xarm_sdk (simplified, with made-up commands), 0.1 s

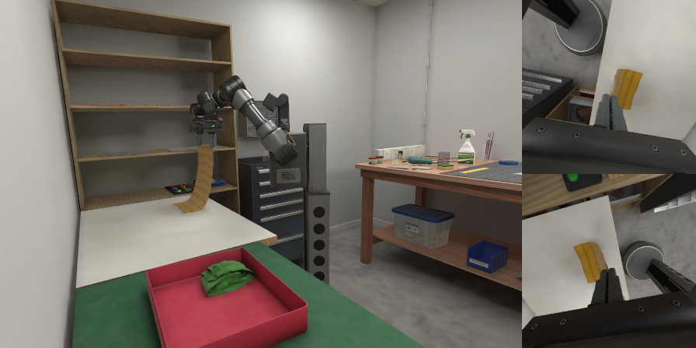R 548 -211 354, 0 0 -100, -86 -51 0, 2. L 444 -35 355, 0 0 -100, 86 51 0, 2. Base. Camera 163 1585 461, 1 -99 -17, -100 -1 -3
right.set_servo_cartesian([547.8, -211.2, 353.8, 179.9, -0.1, -59.5])
right.set_gripper_position(14)
left.set_servo_cartesian([444.1, -34.7, 355.2, 179.9, 0.0, 120.4])
left.set_gripper_position(17)
base.move(0.0, 0.0, 0.0)

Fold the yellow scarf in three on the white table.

right.set_servo_cartesian([548.1, -211.0, 354.1, 179.9, -0.1, -59.5])
right.set_gripper_position(8)
left.set_servo_cartesian([444.4, -34.8, 354.5, 179.8, -0.1, 120.4])
left.set_gripper_position(40)
